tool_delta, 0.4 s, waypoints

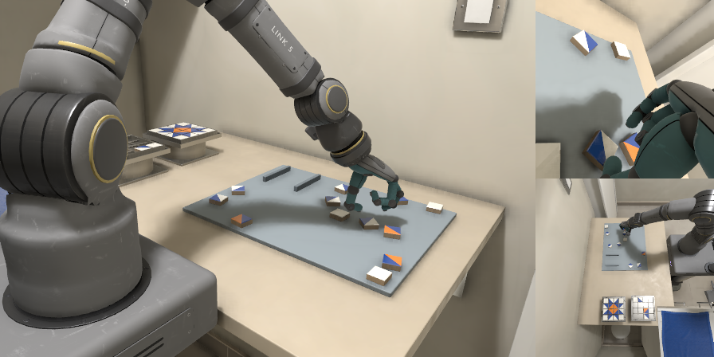R 186 310 652, 0 100 0, 99 0 13, 21, tips 13 16 91, 14 63 91, 5 37 62. Base. Camera 346, 1 36 93, 100 -3 0

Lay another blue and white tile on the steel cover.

R500499528500500500499t500500500i500499500m500500500 B500500500
